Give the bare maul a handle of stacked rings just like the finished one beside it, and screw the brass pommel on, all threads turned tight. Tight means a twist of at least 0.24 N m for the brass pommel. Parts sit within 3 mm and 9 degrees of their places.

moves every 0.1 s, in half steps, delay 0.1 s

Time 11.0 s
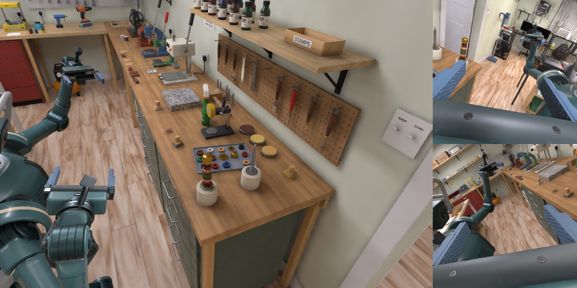C536 R414609371472506596593526526110e418678303 L371602492563506423423489437110e304665520

hold
R500496500 L500496500
R500486500e500486500 L500486500e500486500
R500474500e500474500 L500474500e500474500
R500462500e500462500 L500462500e500462500
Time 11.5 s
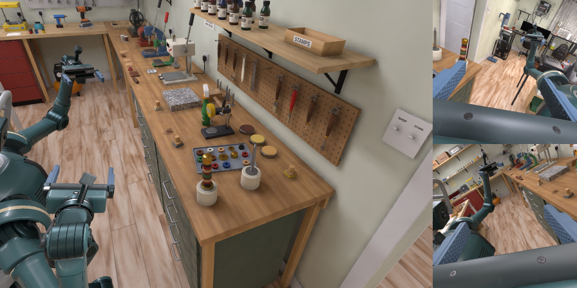C536 R414607372472506596593526526110e418676303 L371600492563506423423489437110e305664520

R500452500e500450496 L500452500e502454501
R500450500e500450496 L500450500e504452501
R500456500e501456498 L500456500e502456501
R500462500e499462502 L500464500e500462500
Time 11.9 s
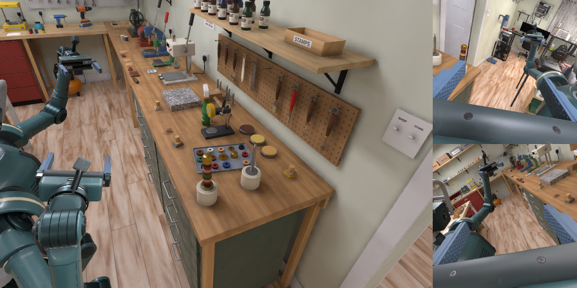C536 R414597371472506596593525526110e418667302 L371590492563506422423489437110e305654520

R500458500e500458500 L500458500e500460500
R500460500e499460502 L500458500e500460500
R500458500e500458500 L500456500e500456500
R500458500e500458500 L500458500e500458500
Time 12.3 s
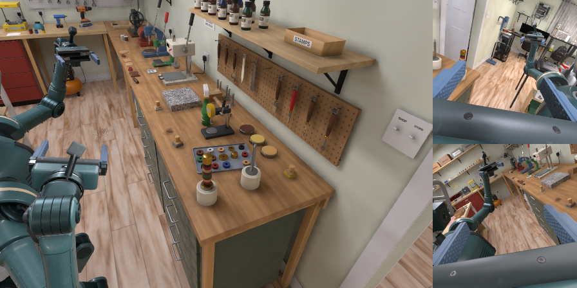C536 R414589371472506596593526526110e418658302 L371581492563506422423489437110e305646520

R500458500e500458500 L500460500e500458500
R500458500e500458500 L500460500e500458500
R500458500e500458500 L500458500e500458500
R500462500e501462503 L500460500e498460499
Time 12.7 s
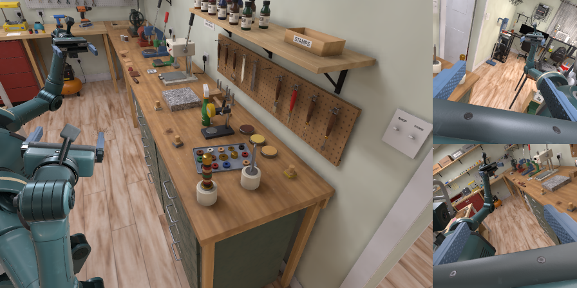C536 R414580371472506596593525526110e418649302 L371572492563506422423489437110e305637520

R500462500e501462503 L500460500e498460499
R500464500e500466504 L500466500e496464499
R500474500e500476506 L500476500e494474500
L500488500
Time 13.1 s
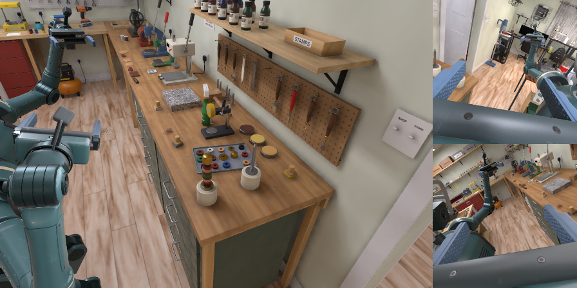C536 R414572371472506596593525526110e418641302 L371565492563506422423489437110e305628520

R500498500
hold
hold
hold
L497516507502492505460
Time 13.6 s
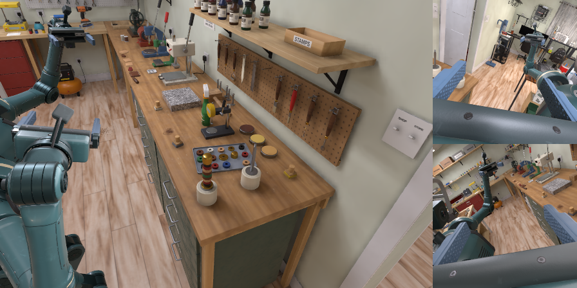C536 R414571371472506596593526526110e418640303 L371564492563506423423489437110e304627520

L495534513502484512460
L490550520504478517460
L488560525505472519460
L487564527504470521462
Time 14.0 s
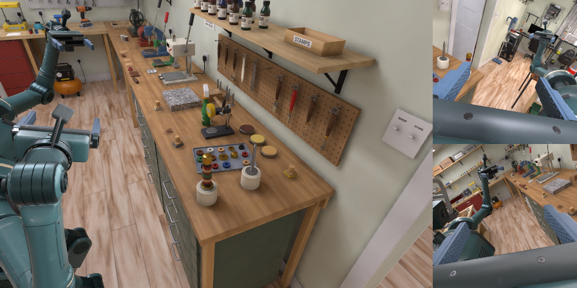C536 R414571371472506596593525526110e418640303 L370570494569512429431485429092e297629520

L487564527504470523500
L487564527506470524500
L487566527506470522500
L485566526506470522500
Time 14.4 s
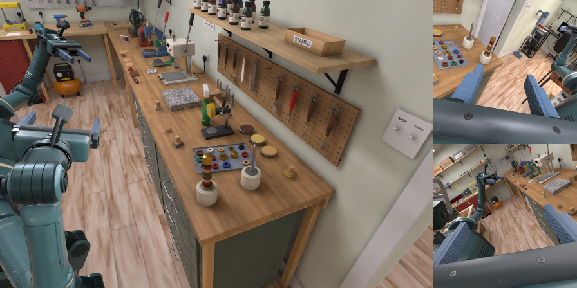C536 R414571371472506596593525526110e418640303 L367584500580527447451478416056e280630519

L484566528506470524500
L484564528506470524500e432480477
L484564528504470521500e441486476
L483566527504470521500e459498479
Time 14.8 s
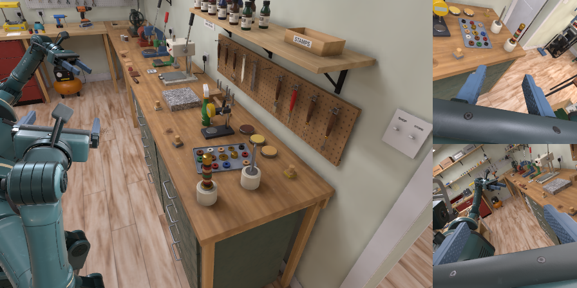C536 R414571371472506596593525526110e418640303 L363598506584542467475476406054e264627514

L483566527506470522500
L482564529506470524500
L482566529504470523500
L480564529504470521500
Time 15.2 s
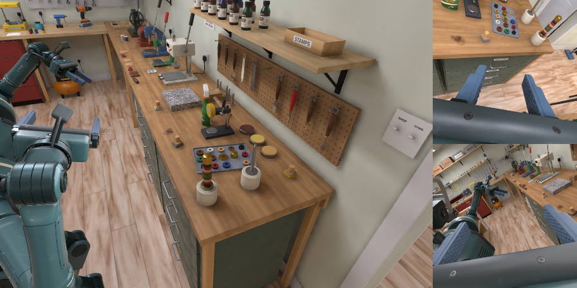C536 R414571371472506596593525526110e418640303 L360612512581557487500477403054e258629511

L481566527506470522500
L479564526506470524500
L479564526506470524500
L478564528506470522500
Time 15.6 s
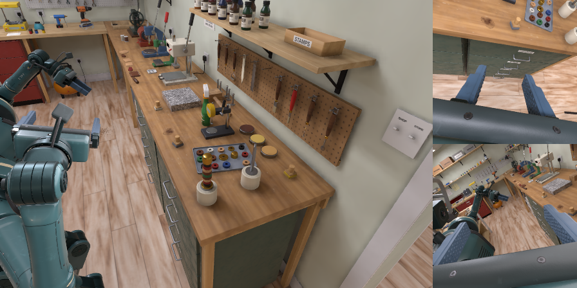C536 R414571371472506596593525526110e418640303 L355625517572569506525483405054e257633509

L478564528506470522500
L478562528504470523500
L477560525504472523500
L481550520503476519500
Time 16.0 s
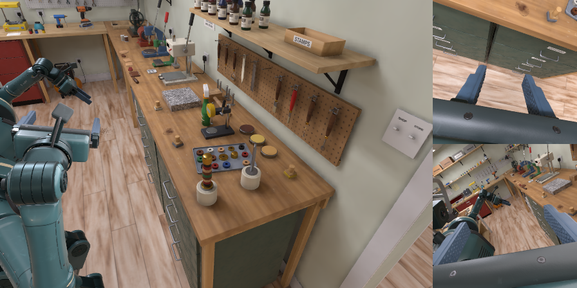C536 R414571371472506596593525526110e418640303 L351639523556579523547492412054e255633508

L485538516504482512500
L490522509503490508500
hold
hold
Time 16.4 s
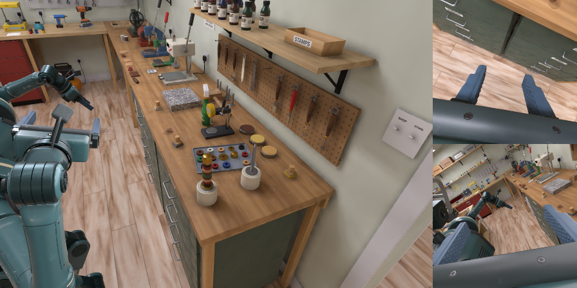C536 R414571371472506596593525526110e418640303 L347647527544584532559500419054e254631508

hold
B501499499
B504496496
B509491493
B514486489
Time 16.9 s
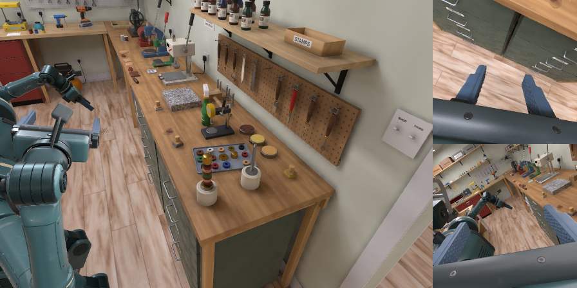C536 R414571371472506596593525525110e419640303 L348647526544584532559500419054e255630508

B519481485
B522476481
B526472477
B529469475
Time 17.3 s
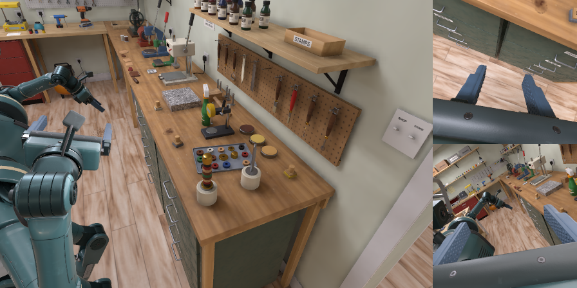C536 R424571365476506597594525521110e425640297 L364647523545584530555500417054e270630509

B532466473
B534464471
B535462469
B536461468
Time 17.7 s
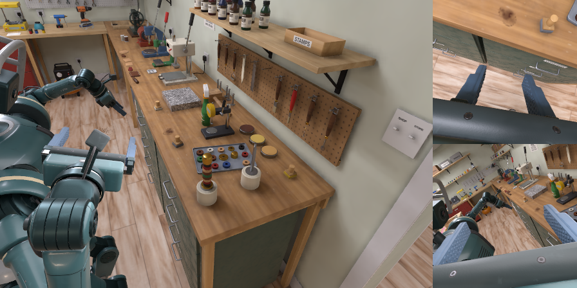C536 R441571353484506599596525514110e437640285 L394647515548584527548500413054e299630508

B537460468
B536461468
B535462469
B534464471
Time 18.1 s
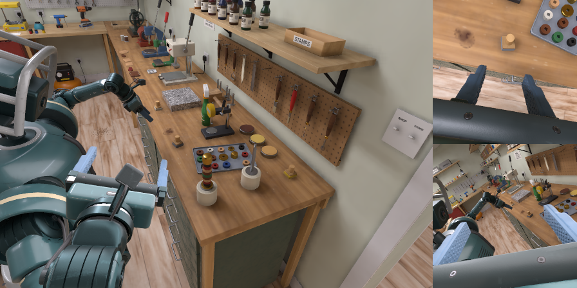C536 R459571337493506600597526505110e448640270 L428647503550584522540500408054e332630505

B532466473
B530469474
B527472477
B523476480
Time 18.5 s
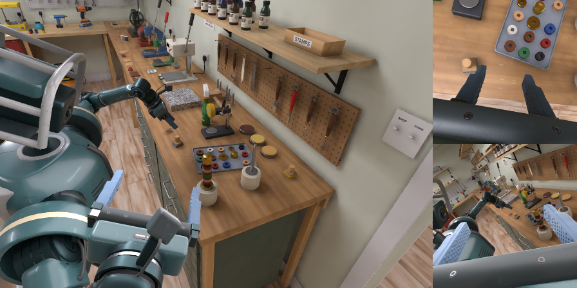C536 R474571322502506600597526497110e458640255 L456647490551584518532500405054e362630500

B519480484
B514485487
B510489491
B506494495
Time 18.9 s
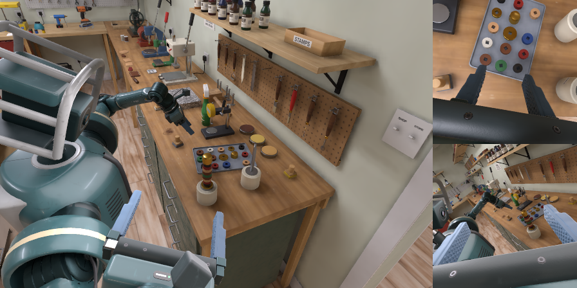C536 R482571312507506600596526492110e463640246 L473647480552584515527500404054e379630495

hold
hold
hold
hold
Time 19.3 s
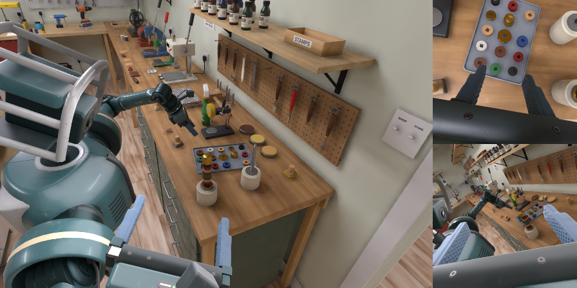C536 R484571310508506600596525491110e464640245 L476647479552584515527500404054e382630494

hold
hold
L500500500
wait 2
E508502
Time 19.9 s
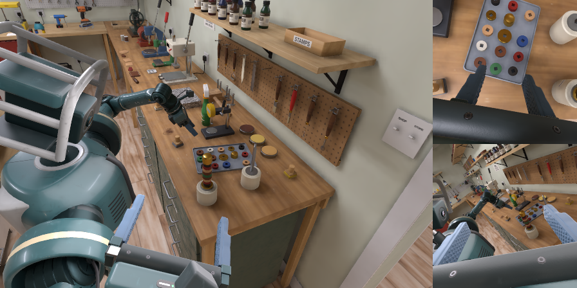C536 R483571310508506600596525491110e464640245 L476647479552584515527500404054e382630494

E531507
E564515
E597522
E619527
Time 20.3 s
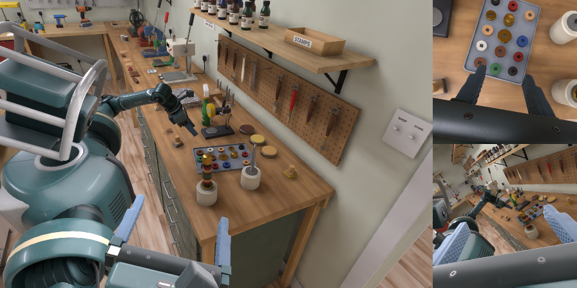C536 R484571310508506600596525491110e464640245 L476647479553584515527500404054e382630494

E626529
E615526
E588520
hold
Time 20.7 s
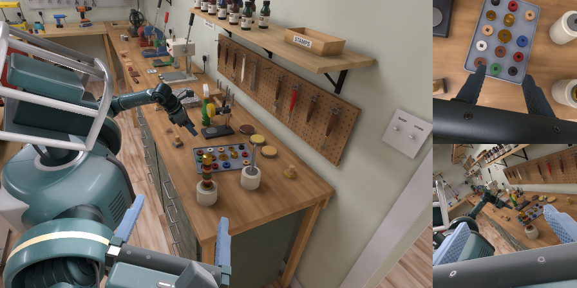C536 R484571310508506600596525491110e464640245 L476647479553584515527500404054e382630494

hold
hold
hold
hold
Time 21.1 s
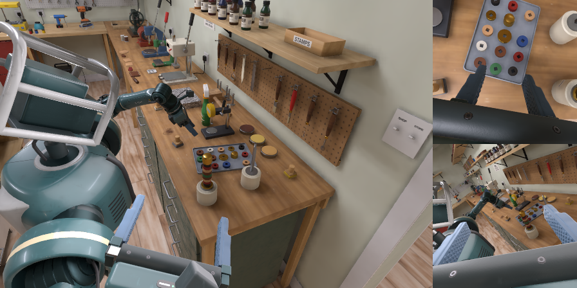C536 R484571310508506600596525491110e464640245 L476647479553584515527500404054e382630494

hold
hold
L508508503500496500500
L518518505500492500500
L522520506500490500500
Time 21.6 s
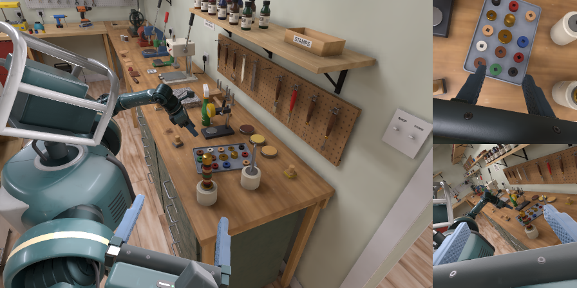C536 R483571310508506600596525491110e464640245 L477649479552584516528500404054e382629495

L522520509500490500500e494376506
L522522512500486500500e507340496
L529530513500484500500e536352488
L538536511499484499500e560390484
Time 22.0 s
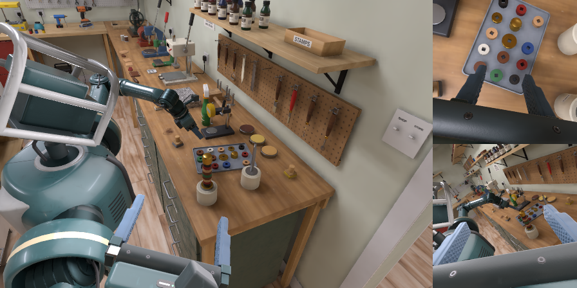C536 R483571310508506600596525491110e464640245 L482653481550584521537501407054e383605495

L541538511499482499500e573418483
L546544514500478500500e591438482
L560556520500472500500e612460481
L573568524500468500500
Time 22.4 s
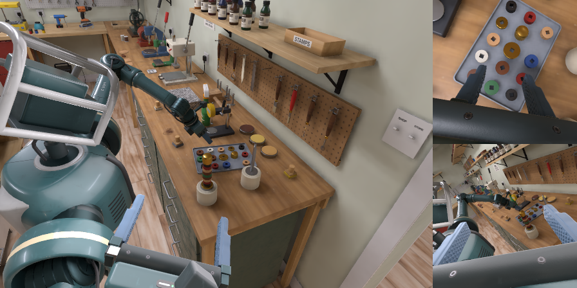C536 R483571310508506600596525491110e464640245 L491662484547584528550501413054e398586492

L577574526499464499500
L572570523499466499500
L559558518501472499500
L542540515501480499500
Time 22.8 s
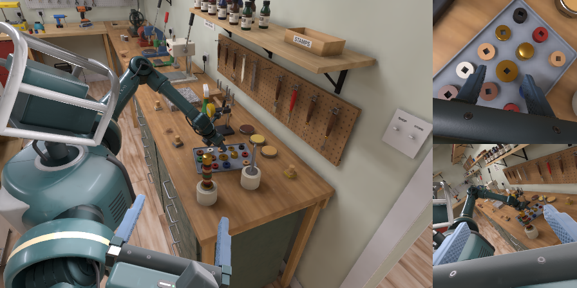C536 R484571310508506599596526491110e464640245 L507678489539584538569500428054e425585487

L520518509
hold
hold
hold
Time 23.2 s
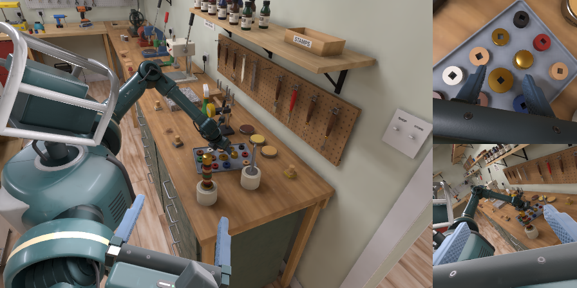C536 R483571310508506600596525491110e464640245 L511681490537584540574500433054e433589484

L501500501
hold
L501514499
L502532496
L500542497
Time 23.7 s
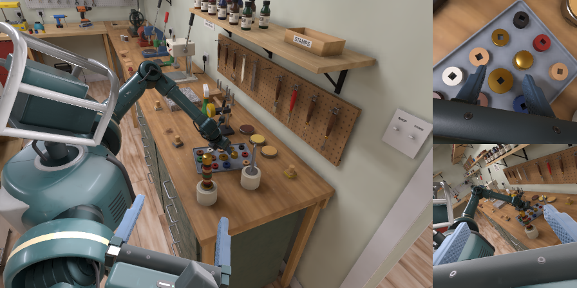C536 R483571310508506600596525491110e464640245 L511682490537584540574500433054e434589484

L500540500
L501530501
L500518500500498500500
hold
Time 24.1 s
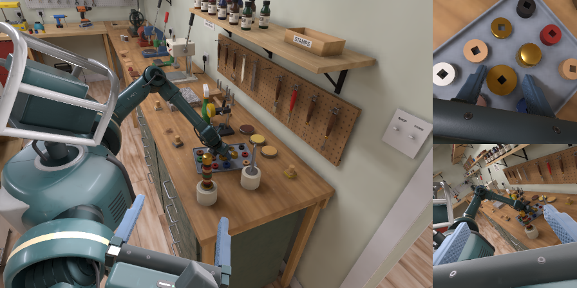C536 R483571310508506600596525491110e464640245 L511690490537584540574500433054e437593483

L500502500
L500502500500500500486
hold
hold
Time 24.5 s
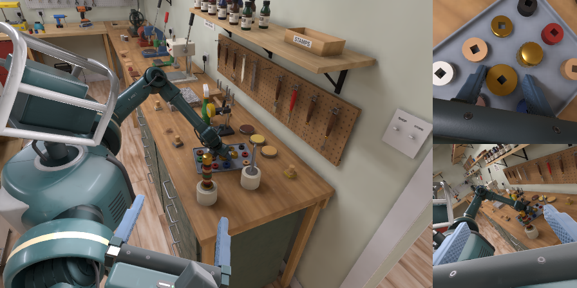C536 R483571310508506600596525491110e464640245 L511691490536584541574500433051e438594483

hold
hold
L500502500500500500494
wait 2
L500476497
L500448492
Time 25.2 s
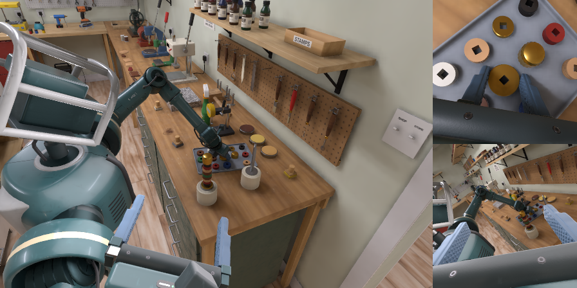C536 R483571310508506600596525491110e464640245 L511691490536584541574500433045e438594483

L503424469500498500500
L505420445
L509420428500496500500
L509422425500494500500e503470483
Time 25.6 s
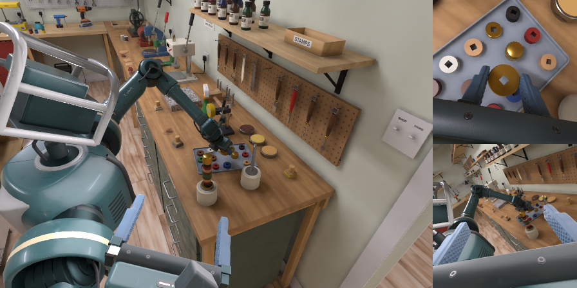C536 R483571310508506600596525491110e464640245 L512675482536584541575500434045e435586482

L507422424e507474482
L510424424500496500500e512478480
L517426425500494500500e520482475
L526428426e528484468
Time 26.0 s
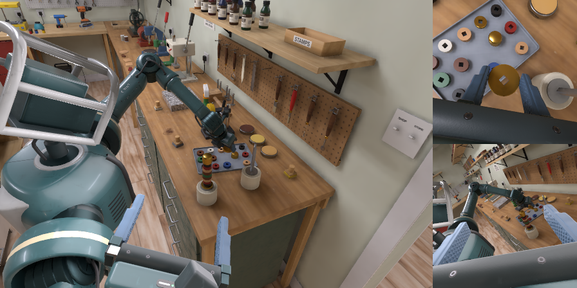C536 R483571310508506600596525491110e464640245 L514659465535584542578500437045e437579477

L533434430500496500500e534504475
L537442437500496500500e543544492
L534456451e545576507
L522474474e530560508
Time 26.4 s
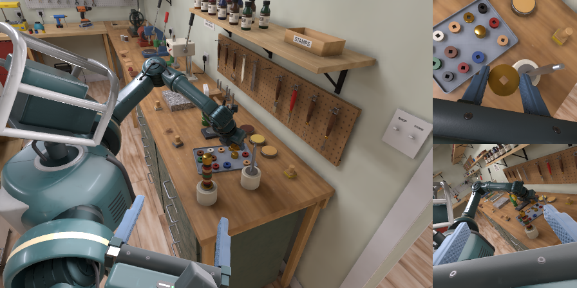C536 R483571310508506600596525491110e464640245 L521646451533584543580500440045e444581473

hold
hold
hold
hold
